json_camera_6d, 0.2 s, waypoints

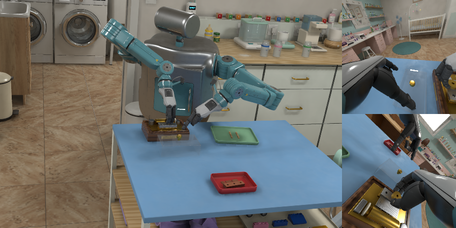R -10 25 1965, -9 92 39, 19 40 -90, 19, tips 15 28 124, 24 61 125, 6 63 125. L 86 39 1832, -49 64 60, 59 -26 76, 68, tips 15 9 124, 15 -103 125, 6 -44 74. Base. Camera 1680, 9 -92 -39
{"right": {"position": [-0.010, 0.025, 1.965], "rotation": [0.978, 0.006, 0.208, 0.188, 0.398, -0.898], "gripper": 0.019, "thumb": [0.015, 0.028, 0.124], "index": [0.024, 0.061, 0.125], "middle": [0.006, 0.063, 0.125]}, "left": {"position": [0.086, 0.039, 1.832], "rotation": [-0.641, -0.724, 0.253, 0.593, -0.259, 0.762], "gripper": 0.068, "thumb": [0.015, 0.009, 0.124], "index": [0.015, -0.103, 0.125], "middle": [0.006, -0.044, 0.074]}, "base": [0.000, 0.000, 0.000]}

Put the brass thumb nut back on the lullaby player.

{"right": {"position": [-0.012, 0.027, 1.964], "rotation": [0.950, 0.195, -0.245, -0.300, 0.345, -0.889], "gripper": 0.004, "thumb": [0.016, 0.044, 0.120], "index": [0.022, 0.055, 0.123], "middle": [0.006, 0.055, 0.121]}, "left": {"position": [0.086, 0.039, 1.832], "rotation": [-0.641, -0.725, 0.253, 0.593, -0.259, 0.762], "gripper": 0.068, "thumb": [0.015, 0.009, 0.124], "index": [0.015, -0.103, 0.124], "middle": [0.006, -0.044, 0.074]}, "base": [0.000, 0.000, 0.000]}
